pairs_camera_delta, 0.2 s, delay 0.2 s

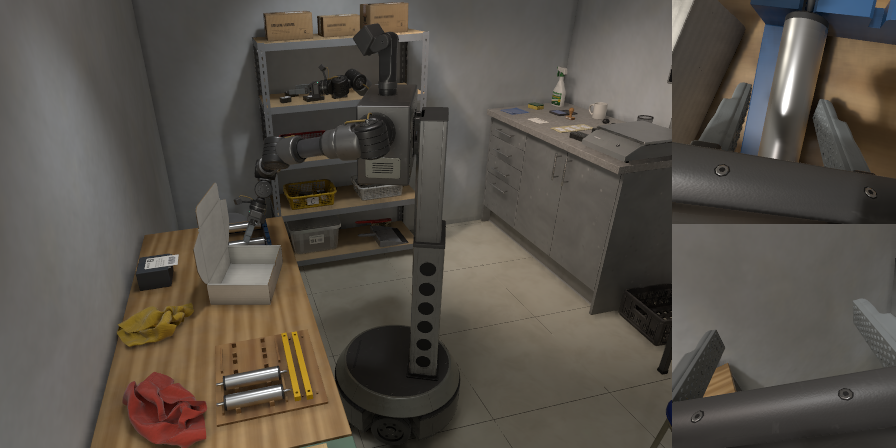R -184 -607 2199, -98 3 19, 16 -42 89, 110. L -356 58 1943, -33 94 4, -21 -11 97, 54. Base. Camera 964, -4 -89 -45

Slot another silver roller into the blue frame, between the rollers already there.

R: position x=+0 y=+0 z=+0 | L: position x=+17 y=-33 z=-76 rotation rx=+0.5 ry=+0.0 rz=+0.2 grip=+4 | base forward=+0 left=+0 turn_left=+0.0
